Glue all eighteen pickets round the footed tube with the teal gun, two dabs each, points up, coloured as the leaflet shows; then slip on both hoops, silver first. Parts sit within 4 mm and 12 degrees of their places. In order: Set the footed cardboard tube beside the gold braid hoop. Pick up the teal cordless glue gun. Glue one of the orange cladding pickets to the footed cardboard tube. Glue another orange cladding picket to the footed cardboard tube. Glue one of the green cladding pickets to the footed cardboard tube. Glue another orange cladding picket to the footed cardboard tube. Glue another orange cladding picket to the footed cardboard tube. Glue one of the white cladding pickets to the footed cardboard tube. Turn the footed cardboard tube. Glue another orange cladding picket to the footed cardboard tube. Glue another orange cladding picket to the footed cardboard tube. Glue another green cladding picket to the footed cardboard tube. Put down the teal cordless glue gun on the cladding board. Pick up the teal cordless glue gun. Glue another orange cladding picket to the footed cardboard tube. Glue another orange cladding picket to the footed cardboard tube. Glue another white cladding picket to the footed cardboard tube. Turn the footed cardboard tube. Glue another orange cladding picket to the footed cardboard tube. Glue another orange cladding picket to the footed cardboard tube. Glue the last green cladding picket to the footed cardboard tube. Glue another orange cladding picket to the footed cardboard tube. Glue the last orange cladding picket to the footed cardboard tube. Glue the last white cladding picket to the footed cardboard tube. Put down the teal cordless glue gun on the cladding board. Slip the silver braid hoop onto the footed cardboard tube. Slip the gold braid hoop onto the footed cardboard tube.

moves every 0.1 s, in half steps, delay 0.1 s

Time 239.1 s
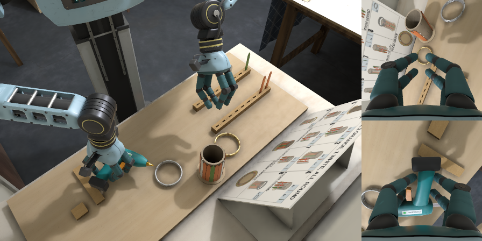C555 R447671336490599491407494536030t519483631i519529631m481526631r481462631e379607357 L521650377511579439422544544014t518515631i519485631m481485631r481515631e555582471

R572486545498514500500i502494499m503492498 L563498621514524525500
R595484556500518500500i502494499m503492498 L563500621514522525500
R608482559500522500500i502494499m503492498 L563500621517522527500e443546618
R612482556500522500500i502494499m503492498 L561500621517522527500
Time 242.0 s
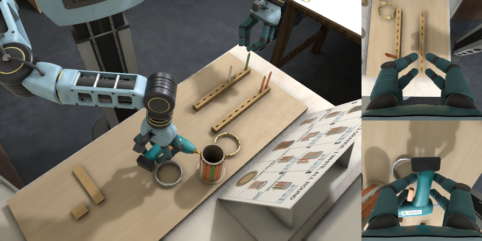C555 R479667347488599492415494552028t518483631i519528631m481525631r481466631e410606363 L548651431459584464434500575013t518515631i519485631m481485631r481515631e538599520

Ri502484496m503482494r501513498
Rt500509497i502487497m503485496r501510499 L496502501
Rt500508497i502489497m503487496r501507499 L496510501
Rt500507498i502491498m503489497r501506499 L497522503
Rt500506498i502492498m503490497r501505499 L497532503
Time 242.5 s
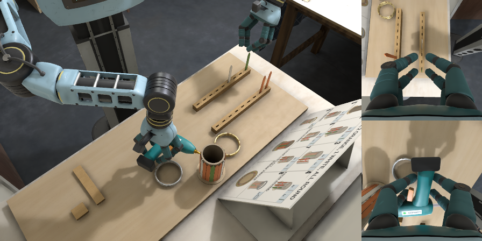C555 R479667347488599492415494552029t519483631i519528631m481525631r481464631e410606363 L548652431459584464434500575013t518515631i519485631m481485631r481515631e538599520

R496506501i502493498m503491497 L497536503
R497528503i502493498m503491497 L498532500
R497540503i502493499m503492498 L498522500
R499532502t500505498i502493499m503492498r500506499 L498512500
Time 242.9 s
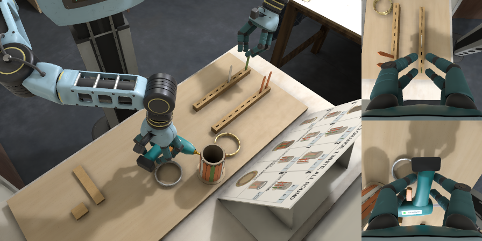C555 R479670347488599493415493552029t519483631i519529631m481525631r481463631e410608364 L548658431459584464434500575013t518515631i519485631m481485631r481515631e538599519

R498514500i502493499m503492498
Ri502493499m503492498
Ri502493499m503492498
Ri502493499m503492498
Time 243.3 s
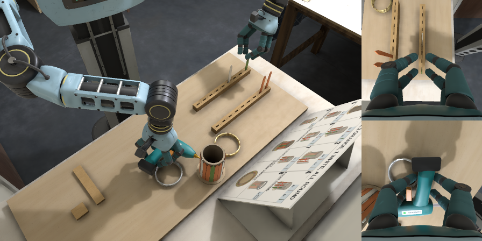C555 R479673347488599492415493552030t519483631i519529631m481526631r481462631e410609364 L548659431459584464434500575013t518515631i519485631m481485631r481515631e538598519

Rt499507498i502489498m503488497r501510499 Lt500495500i500505500m500506500r500496500
Rt499511497i502483496m503482495r501517498
Rt500512496i502483495m503482494r501517497 Lt500495500i500505500m500506500r500496500
Ri502484496m503482495r501516498 Lt500494500i500505500m500506500r500496501
Ri502484496m503482495r501513498 Lt500495500i500505500m500506500r500496500
